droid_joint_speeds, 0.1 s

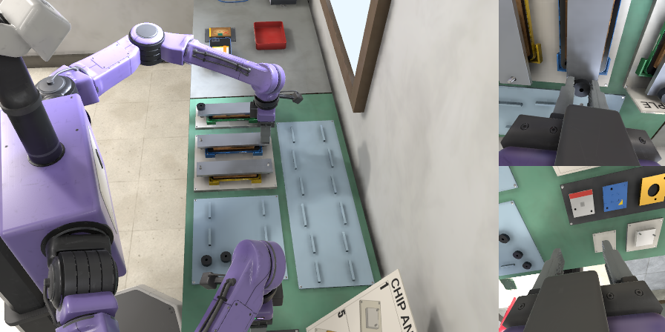R joints 156 96 36 133 -40 -129 103, 353 -347 981, 0 0 -100, -28 -96 0, 63. L joints 91 38 80 78 -57 -97 -133, 590 218 878, 0 0 -100, 37 93 0, 25. Torso joints 722. Base. Camera 213 -705 1879, 22 62 -76, 94 -34 0

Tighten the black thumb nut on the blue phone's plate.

[0.00, -0.01, -0.01, 0.00, -0.01, 0.01, -0.01, 0.33, 0.00, -0.01, -0.01, -0.01, 0.00, 0.01, -0.01, 0.84, 0.000, 0.000, 0.000, 0.00]
